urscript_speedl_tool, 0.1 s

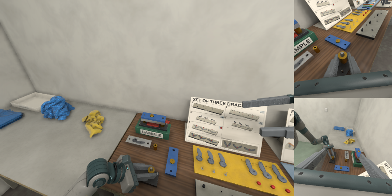R 338 228 287, -88 35 31, 32 -2 95, 128. L 20 577 306, 74 59 33, 40 0 -91, 31. Base. Camera 639, 0 49 87, 100 0 0

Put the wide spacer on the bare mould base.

speedl(in_tool([0.000, 0.000, 0.000, 0.00, 0.00, 0.00]), a=5) # right
rq_move(0) # right
speedl(in_tool([-0.047, 0.001, 0.034, 0.00, 0.00, 0.00]), a=5) # left
rq_move(213) # left
set_base([0.000, 0.000, 0.00])
